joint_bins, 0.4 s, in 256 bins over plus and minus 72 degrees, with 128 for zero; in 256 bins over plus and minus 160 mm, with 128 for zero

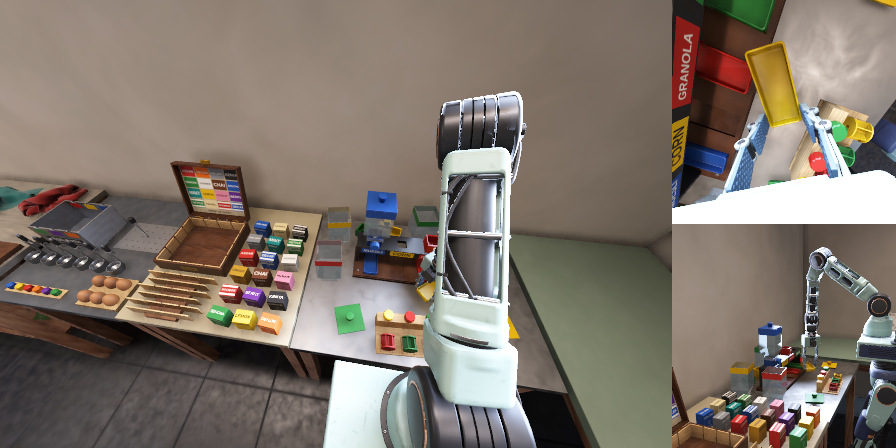R joints -4 48 -23 123 56 19 -14, 405 -114 88, 1 -2 -100, -79 -62 0, 55. Torso joints 436. Base. Camera -2 147 832, 67 10 -74, 15 -99 0

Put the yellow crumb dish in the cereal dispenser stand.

121 121 137 132 110 124 93 92 128 128 128 128
